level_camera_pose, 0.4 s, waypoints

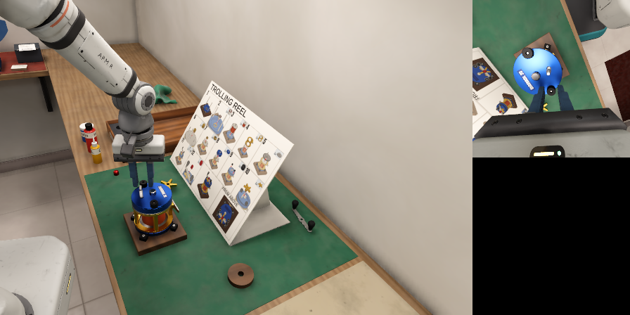R -194 517 648, 0 100 0, -99 0 -11, 25. Base. Camera 1450, 4 55 83, 100 -7 0
R452629412500600500401500489025 B500500500

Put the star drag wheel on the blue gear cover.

R453619416500600500403500477063
